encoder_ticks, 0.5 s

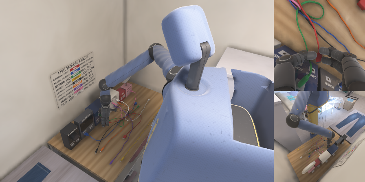R joints 58 67 -92 103 -58 -19 10, 592 -491 41, 4 2 -100, -34 94 1, 8, tips 0 -19 159, 15 7 161, -15 17 160. Torso joints 915. Base. Camera 96 514 1234, 19 -76 -61, -96 -28 4
2713,2810,996,3216,1386,1837,2165,8,0,-19,159,15,7,161,-15,17,160,915,0,0,2048

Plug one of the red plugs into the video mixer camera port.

2663,2843,1027,3265,1473,1806,2363,0,0,-1,148,15,-10,150,-15,1,152,915,0,0,2048
